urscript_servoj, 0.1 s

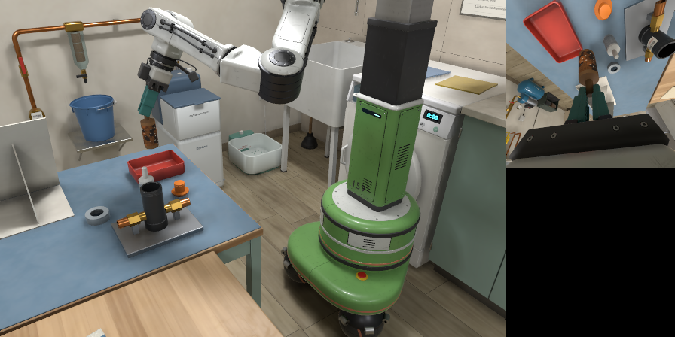R joints -51 67 83 122 -51 -91 -53, 782 -83 1041, 45 -8 -89, 18 98 0, 13. Torso joints 515. Camera 1068 933 1415, -46 -75 -48, -85 53 -1
servoj([-0.8879, 1.1716, 1.4497, 2.1223, -0.8911, -1.5936, -0.9183])
rq_move(221)
set_torso([0.515])

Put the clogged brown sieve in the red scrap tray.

servoj([-0.8118, 1.1296, 1.5067, 2.1350, -0.8268, -1.5636, -0.9155])
rq_move(254)
